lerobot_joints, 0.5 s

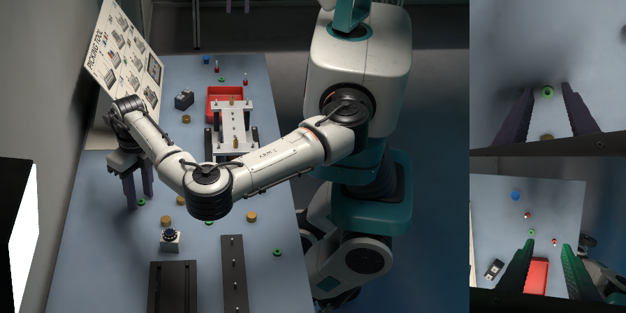R joints 120 67 -93 102 108 -112 -63, 400 -360 232, 0 0 -100, -98 -20 0, 42. L joints 84 48 -86 93 86 -90 -159, 498 260 19, 0 0 -100, -40 -92 0, 44. Torso joints 329. Base. Camera 77 1147 981, 16 -74 -65, -97 -22 2
{"right_j1.pos": 120.5, "right_j2.pos": 66.7, "right_j3.pos": -92.9, "right_j4.pos": 102.2, "right_j5.pos": 107.9, "right_j6.pos": -111.7, "right_j7.pos": -62.7, "right_grip.pos": 33, "left_j1.pos": 84.0, "left_j2.pos": 47.8, "left_j3.pos": -86.2, "left_j4.pos": 92.9, "left_j5.pos": 85.8, "left_j6.pos": -89.5, "left_j7.pos": -158.5, "left_grip.pos": 34, "t1.pos": 329.1, "forward.pos": 0.0, "left.pos": 0.0, "turn_left.pos": 0.0}

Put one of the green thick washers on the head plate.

{"right_j1.pos": 120.5, "right_j2.pos": 66.7, "right_j3.pos": -92.9, "right_j4.pos": 102.2, "right_j5.pos": 107.8, "right_j6.pos": -111.7, "right_j7.pos": -62.7, "right_grip.pos": 33, "left_j1.pos": 83.7, "left_j2.pos": 47.9, "left_j3.pos": -86.3, "left_j4.pos": 92.9, "left_j5.pos": 85.6, "left_j6.pos": -89.2, "left_j7.pos": -158.6, "left_grip.pos": 3, "t1.pos": 329.1, "forward.pos": 0.1, "left.pos": 0.0, "turn_left.pos": 0.0}
